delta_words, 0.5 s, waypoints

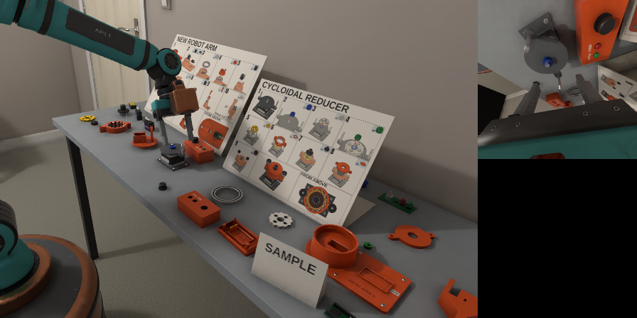R -160 415 930, 24 89 -40, 86 0 51, 70. Camera 508, 2 45 89, 100 -5 0

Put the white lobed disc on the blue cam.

R right 120 up 16 near 106 tipnear 4 ccw 38 tipright 5 open 4
